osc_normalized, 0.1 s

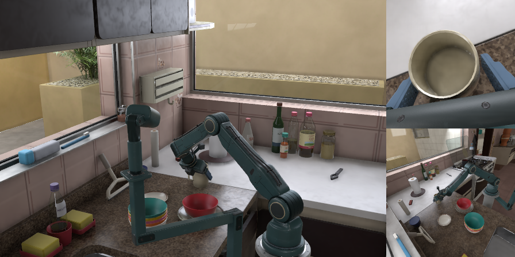R 599 -81 49, 26 -61 -75, -92 -39 -1, 89. Camera -793 864 782, 80 -52 -29, -54 -84 0

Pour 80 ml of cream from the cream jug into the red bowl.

[0.000, 0.000, 0.000, 0.000, 0.000, 0.000, -0.04]
